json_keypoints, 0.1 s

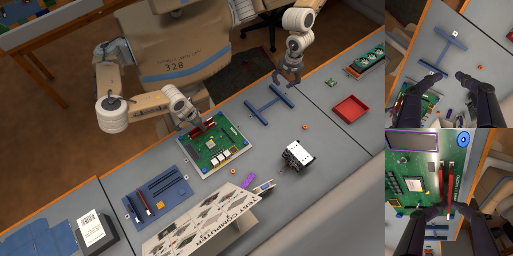R 279 -36 882, -9 31 -95, -98 -20 2, 0, tips 0 -8 145, 0 9 146. L 310 329 991, 0 0 -100, 71 71 0, 24, tips 0 21 146, 0 -20 146. Base. Camera 794 -205 1866, -46 11 -88, 39 92 -8
{"right": {"points": [289.3, -73.4, 995.6, 289.0, -34.0, 881.8, 269.2, -38.1, 882.2], "thumb": [0.0, -8.0, 144.9], "index": [0.0, 8.8, 145.8]}, "left": {"points": [309.6, 330.0, 1111.1, 325.4, 345.1, 991.1, 294.0, 313.8, 991.2], "thumb": [0.0, 21.0, 146.4], "index": [0.0, -20.0, 146.1]}, "base": [0.0, 0.0, 0.000]}

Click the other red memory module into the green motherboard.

{"right": {"points": [288.2, -73.5, 989.5, 287.9, -34.4, 875.6, 268.3, -38.4, 876.1], "thumb": [0.0, 16.1, 130.1], "index": [0.0, -27.5, 120.6]}, "left": {"points": [309.4, 329.9, 1111.2, 325.2, 345.0, 991.1, 293.8, 313.6, 991.3], "index": [0.0, -19.5, 146.0]}, "base": [0.0, 0.1, 0.000]}
